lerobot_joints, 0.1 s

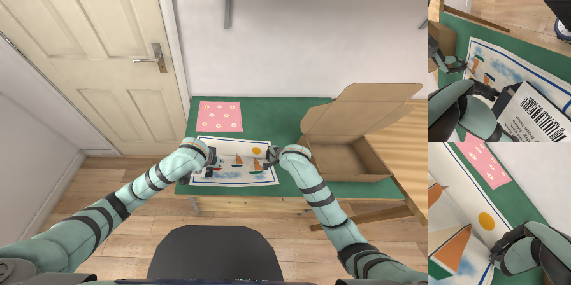R joints 13 28 -15 118 40 -98 59, 454 -239 16, -1 -5 -100, 100 -2 -1, 0, tips 16 38 101, 18 49 105, 4 41 104. L joints 36 18 -43 121 62 -121 3, 408 35 79, 49 36 -80, -6 93 37, 81, tips 13 10 103, 18 -89 104, 3 -90 105. Torso joints 240. Base. Camera 138 0 575, 59 1 -81, 2 -100 0
{"right_j1.pos": 13.1, "right_j2.pos": 28.0, "right_j3.pos": -15.3, "right_j4.pos": 118.1, "right_j5.pos": 39.9, "right_j6.pos": -98.3, "right_j7.pos": 58.7, "right_grip.pos": 0, "right_thumb_x.pos": 15.6, "right_thumb_y.pos": 38.2, "right_thumb_z.pos": 101.4, "right_index_x.pos": 18.4, "right_index_y.pos": 48.6, "right_index_z.pos": 105.1, "right_middle_x.pos": 3.9, "right_middle_y.pos": 41.3, "right_middle_z.pos": 103.9, "left_j1.pos": 35.6, "left_j2.pos": 17.8, "left_j3.pos": -42.6, "left_j4.pos": 121.3, "left_j5.pos": 61.9, "left_j6.pos": -120.6, "left_j7.pos": 3.3, "left_grip.pos": 100, "left_thumb_x.pos": 12.7, "left_thumb_y.pos": 10.4, "left_thumb_z.pos": 103.3, "left_index_x.pos": 17.8, "left_index_y.pos": -89.1, "left_index_z.pos": 104.2, "left_middle_x.pos": 3.4, "left_middle_y.pos": -89.6, "left_middle_z.pos": 105.2, "t1.pos": 239.8, "forward.pos": 0.0, "left.pos": 0.0, "turn_left.pos": 0.0}

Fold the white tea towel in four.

{"right_j1.pos": 13.4, "right_j2.pos": 27.8, "right_j3.pos": -14.9, "right_j4.pos": 118.8, "right_j5.pos": 40.7, "right_j6.pos": -99.8, "right_j7.pos": 59.1, "right_grip.pos": 0, "right_thumb_x.pos": 14.3, "right_thumb_y.pos": 46.0, "right_thumb_z.pos": 97.9, "right_index_x.pos": 17.1, "right_index_y.pos": 38.4, "right_index_z.pos": 100.8, "right_middle_x.pos": 4.1, "right_middle_y.pos": 38.3, "right_middle_z.pos": 102.2, "left_j1.pos": 34.9, "left_j2.pos": 19.2, "left_j3.pos": -42.0, "left_j4.pos": 121.8, "left_j5.pos": 61.8, "left_j6.pos": -119.3, "left_j7.pos": 2.1, "left_grip.pos": 100, "left_thumb_x.pos": 12.7, "left_thumb_y.pos": 10.4, "left_thumb_z.pos": 103.3, "left_index_x.pos": 17.8, "left_index_y.pos": -89.1, "left_index_z.pos": 104.3, "left_middle_x.pos": 3.4, "left_middle_y.pos": -89.6, "left_middle_z.pos": 105.2, "t1.pos": 239.8, "forward.pos": 0.0, "left.pos": 0.0, "turn_left.pos": 0.0}
